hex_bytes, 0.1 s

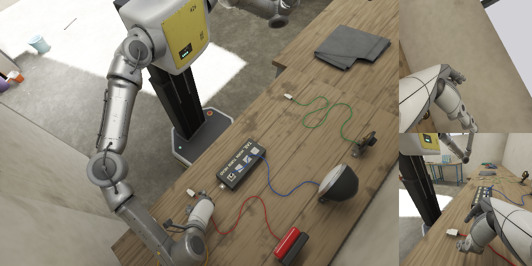R -162 816 175, -41 82 41, 69 -2 72, 31, tips 13 18 134, 16 84 136, 7 47 80, -11 44 71. L 367 381 641, 1 -16 -99, -99 -12 1, 104, tips 9 10 133, 25 -112 135, 6 -113 135, -11 -113 131. Camera 1728, -15 86 49, 99 17 0

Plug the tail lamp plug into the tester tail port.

7E57ED82E806810807B2A800800800800800800800800800800800800800800800800800800000800800800800800800800800800800800800
